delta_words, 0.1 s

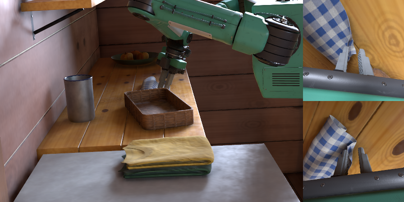R 39 429 2082, -35 94 1, 68 25 69, 21. L 22 427 1875, -35 94 1, 65 24 -72, 21. Base. Camera 1261, -1 25 97, 100 6 0

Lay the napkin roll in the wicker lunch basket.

R right 4 up 29 away 9 tipaway 0 L left 2 up 33 away 9 ccw 1 open 3 B500500500
